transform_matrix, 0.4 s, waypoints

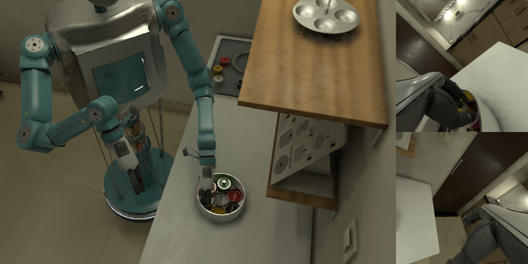R 547 -125 392, 0 0 -100, 100 0 0, 96, tips 15 -12 123, 21 106 124, 4 106 125. L 557 116 55, 20 -9 -98, -89 41 -22, 19, tips 15 -30 125, 22 -63 126, 4 -64 126. Base. Camera 1162 -214 1319, -56 28 -78, 47 88 -2
right matrix: 0.000 1.000 0.000 0.547 1.000 0.000 0.000 -0.125 0.000 0.000 -1.000 0.392; gripper: 0.096; thumb: 0.015 -0.012 0.123; index: 0.021 0.106 0.124; middle: 0.004 0.106 0.125
left matrix: -0.418 -0.886 0.198 0.557 -0.908 0.408 -0.091 0.116 0.000 -0.218 -0.976 0.055; gripper: 0.019; thumb: 0.015 -0.030 0.125; index: 0.022 -0.063 0.126; middle: 0.004 -0.064 0.126
base: 0.000 0.000 0.000

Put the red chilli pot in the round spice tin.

left matrix: -0.418 -0.886 0.198 0.557 -0.908 0.408 -0.091 0.116 0.000 -0.218 -0.976 0.070; gripper: 0.020; index: 0.022 -0.064 0.126
